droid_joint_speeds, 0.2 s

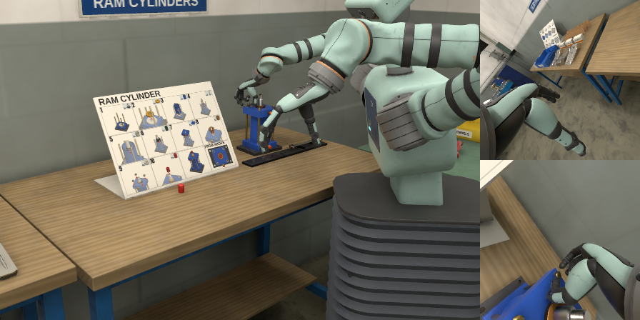R joints 121 110 -120 114 -132 67 -129, 476 -482 155, 0 0 -100, 85 -53 0, 12, tips 13 21 91, 14 56 91, 5 36 62. L joints 74 147 -50 131 129 -69 57, 328 437 308, 0 0 -100, -94 -35 0, 81, tips 13 10 103, 18 -89 104, 3 -90 105. Torso joints 202. Base. Camera 345 1296 576, 8 -94 -33, -100 -9 1

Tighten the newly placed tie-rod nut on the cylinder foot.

[0.00, 0.02, 0.03, 0.11, -0.13, 0.17, 0.14, 0.85, 0.000, 0.000, 0.000, 0.000, 0.000, 0.000, 0.000, 0.000, 0.000, 0.01, 0.00, -0.01, 0.00, 0.00, 0.00, -0.01, 0.00, 0.000, 0.000, 0.000, 0.000, 0.000, 0.000, 0.000, 0.000, 0.000, 0.000, 0.000, 0.000, 0.00]
